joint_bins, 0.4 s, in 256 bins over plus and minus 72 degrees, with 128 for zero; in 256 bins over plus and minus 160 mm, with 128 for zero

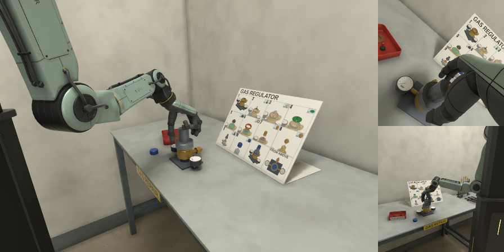R joints -68 4 94 -21 -68 36, 318 461 922, 0 -1 -100, 82 57 -1, 89, tips 20 2 149, 31 110 150, 8 110 150, -13 48 80. Torso joints 833. Base. Camera 365 -385 1235, -3 95 -31, 100 1 -6

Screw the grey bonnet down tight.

141 127 128 163 140 68 196 128 128 128 128 128 128 128 128 128 128 128 128 128 128 128 128
